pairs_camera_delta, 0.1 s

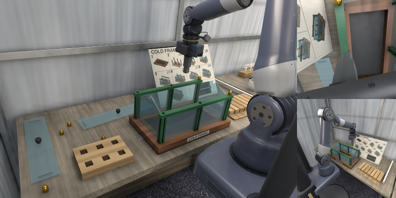R 168 -128 892, -5 88 46, 67 37 -64, 0. Base. Camera 504, 6 -89 -46

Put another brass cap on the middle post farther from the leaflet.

position x=-38 y=+15 z=-24 rotation rx=+0.3 ry=-8.7 rz=-4.1 | base forward=+0 left=+0 turn_left=+0.0
